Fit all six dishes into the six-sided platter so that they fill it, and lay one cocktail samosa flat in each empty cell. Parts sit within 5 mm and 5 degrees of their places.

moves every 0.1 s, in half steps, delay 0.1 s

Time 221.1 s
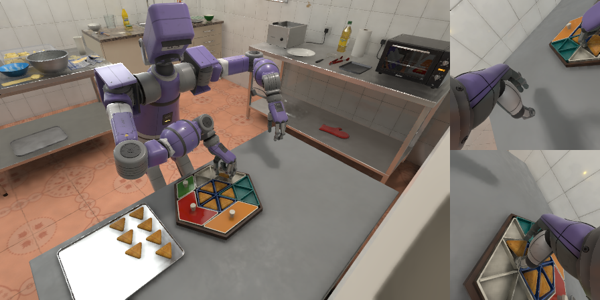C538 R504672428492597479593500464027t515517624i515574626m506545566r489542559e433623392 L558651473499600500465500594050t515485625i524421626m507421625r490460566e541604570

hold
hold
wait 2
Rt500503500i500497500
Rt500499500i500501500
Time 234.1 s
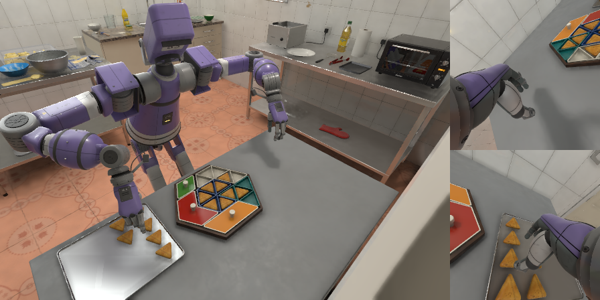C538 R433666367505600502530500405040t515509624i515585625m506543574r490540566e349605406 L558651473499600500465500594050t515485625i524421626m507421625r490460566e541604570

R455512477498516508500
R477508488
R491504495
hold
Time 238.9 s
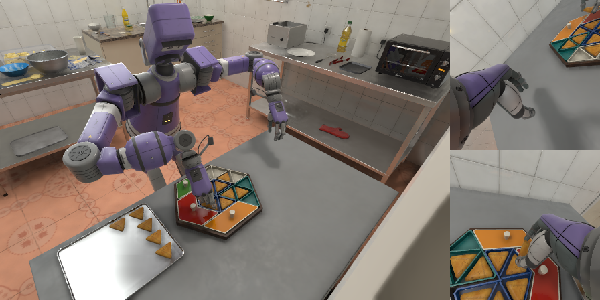C538 R499662390531595508522500403028t515517624i515576626m506545567r490542559e409621386 L558651473500600500465500594050t515485625i524421626m507421625r490460566e541604570

R602502538503500486500e589518518
R597504538503500486500e583518522
R589514536502498487500e574520526
R575526529501498489500e560524528
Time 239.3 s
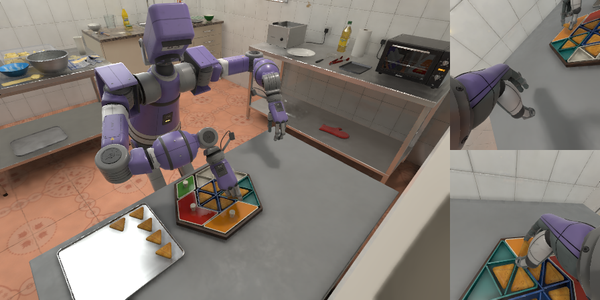C538 R521663399540591510522501403028t515517624i515575626m506545567r490542559e428625391 L558651473499600500465500594050t515485625i524421626m507421625r490460566e541604570

R549530518502500492500e537520521
R519530507t500507499i501494499
R504528502
R500522500
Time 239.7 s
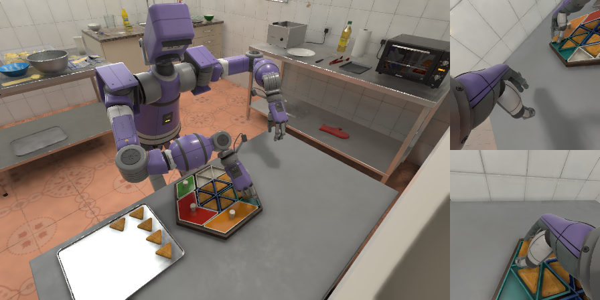C538 R530669402544589511523501403028t515518624i515575625m506545567r490542559e433629394 L558651473499600500465500594050t515485625i524421626m507421625r490460566e541604570

R500520500
R500516500
R498510499
hold
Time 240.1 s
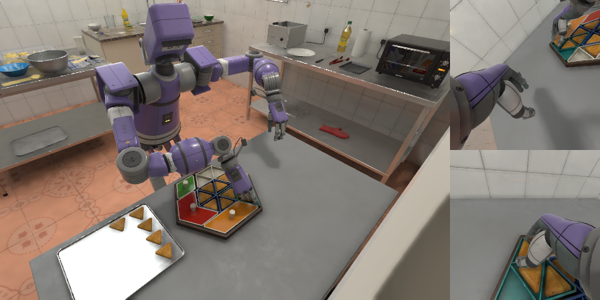C538 R530673402544589511523501403027t515518624i516575625m506545567r490542559e432631395 L558651473499600500465500594050t515485625i524421626m507421625r490460566e541604570

hold
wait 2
Rt500503500i500497500
Rt500499500i500501500
hold
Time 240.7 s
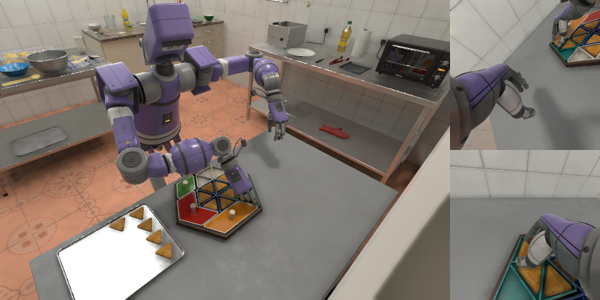C538 R530673402544589511523501403028t515518624i515576626m506545567r490542559e432631395 L558651473499600500465500594050t515485625i524421626m507421625r490460566e541604570

Rt500498500i500502500
Rt500498500i500502500
Rt500497500i500503500
Rt500495500i500507500m500499503r500499503
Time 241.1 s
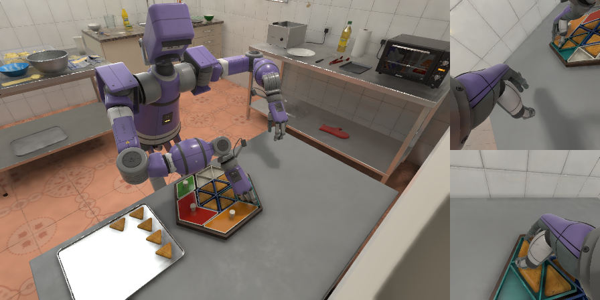C538 R530673402544589511523501403031t515515624i516577625m506545567r490542559e432631395 L558651473499600500465500594050t515485625i524421626m507421625r490460566e541604570

Ri500508500m500499505r500499505
Rt500497500i499508500m500500505r500499505
Ri499503500m500500504r500500504
R498496499i499500500
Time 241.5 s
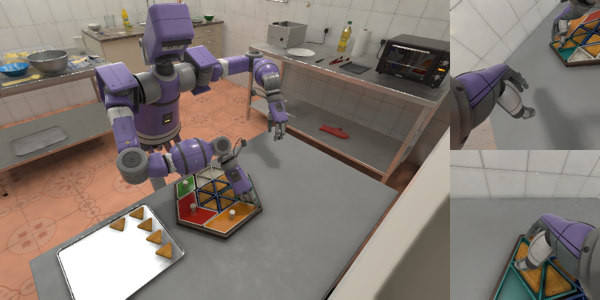C538 R530673402544589511523500403039t515511624i515586625m506544572r490540564e432631395 L558651473499600500465500594050t515485625i524421626m507421625r490460566e541604570

R495484497i500499500m500500502
R482474487498500504500i500498500r500500501
R461470471498500508500e471472478
R439472456496500512500e451468473
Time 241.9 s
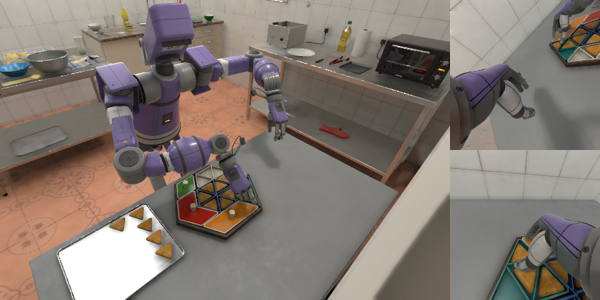C538 R525668399541590510523500403039t515510624i515584625m506544574r490540566e429628392 L558651473499600500465500594050t515485625i524421626m507421625r490460566e541604570

R426480447497500514500e439472474
R420486442497502514500e431476476
R420494442496502516500e431478481
R419496439496500516500e433476486
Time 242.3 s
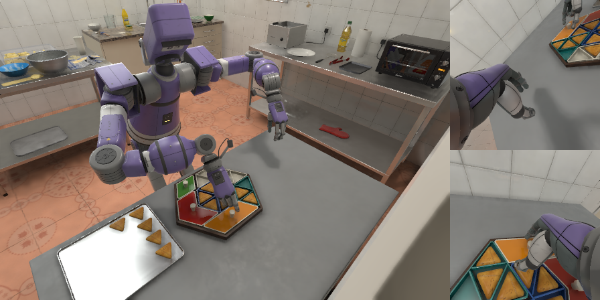C538 R508665387532595507522500402039t515510624i515584625m506544574r490540566e414622387 L558651473499600500465500594050t515485625i524421626m507421625r490460566e541604570

R416500440496500516500
R414500439496500516500
R418500441496500516500
R417500438498502517500
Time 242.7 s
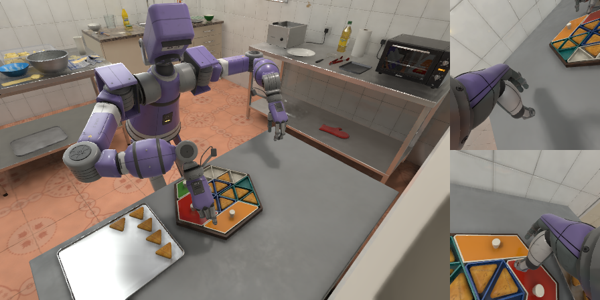C538 R490665374521598504522500402039t515510624i515584625m506544574r490540566e399618386 L558651473499600500465500594050t515485625i524421626m507421625r490460566e541604570

R415500437498502517500e440476503
R418500441496502516500e441476506
R418502441496502516500e446484509
R425506444496500516500e453488510
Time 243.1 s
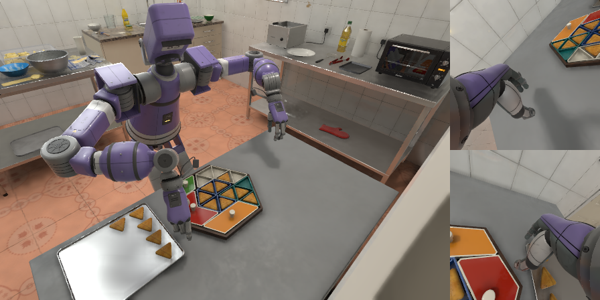C538 R471665360509600502520500402039t515510624i515584625m506544574r490540566e386614387 L558651473499600500465500594050t515485625i524421626m507421625r490460566e541604570

R430508449497500514500e459492511
R444510460497500510500e469494509
R463514475499502506500
R484510487498502504500
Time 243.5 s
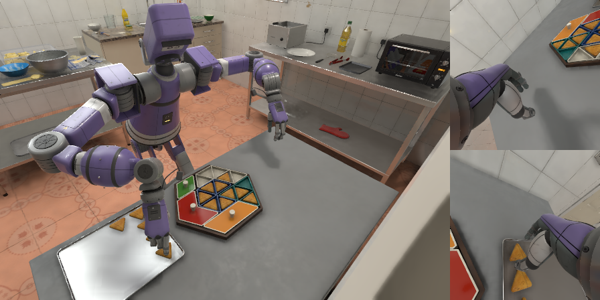C538 R459668352501600501520501402039t515510624i515584625m506544574r490540566e379613389 L558651473499600500465500594050t515485625i524421626m507421625r490460566e541604570

R494506495
hold
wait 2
R502500501
hold
